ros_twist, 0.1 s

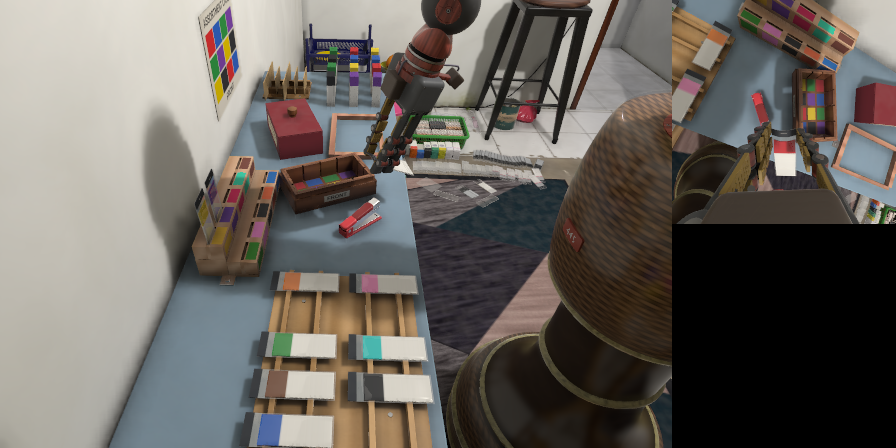R 526 -147 132, 30 -9 -95, 40 -89 21, 39. Camera 611 536 553, -1 -76 -65, -100 1 0

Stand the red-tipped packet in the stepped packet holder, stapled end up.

twist: {linear: {x: 0.158, y: 0.022, z: 0.040}, angular: {x: 0.03, y: -0.62, z: -0.30}}
gripper: {position: 0.038}
